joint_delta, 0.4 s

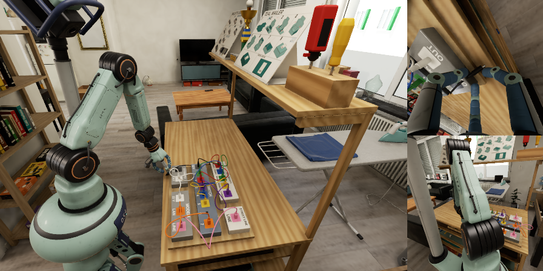R joints -52 33 135 -97 20 32, 282 265 871, 34 -3 -94, -39 90 -17, 31, tips 0 -24 147, 21 12 147, -20 11 147. Torso joints 316. Base. Camera 358 -597 1580, 13 86 -50, 99 -15 0

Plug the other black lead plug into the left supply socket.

R503530493436503565499t500501500i499500500m500500500
